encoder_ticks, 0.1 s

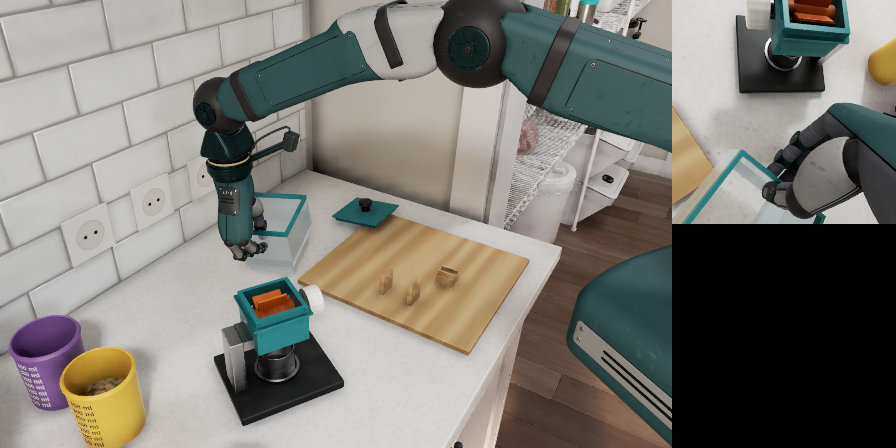R joints -42 68 48 66 -97, 566 401 115, 43 -41 -80, -62 51 -60, 4, tips 15 36 124, 21 54 125, 4 55 125. Torso joints 809. Base. Camera -183 580 613, 79 -33 -52, -38 -92 0
1575,2825,2596,2796,939,4,15,36,124,21,54,125,4,55,125,809,0,0,2048

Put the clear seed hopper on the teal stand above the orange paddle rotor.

1570,2786,2628,2790,991,0,16,40,122,20,50,123,4,53,124,810,0,0,2048
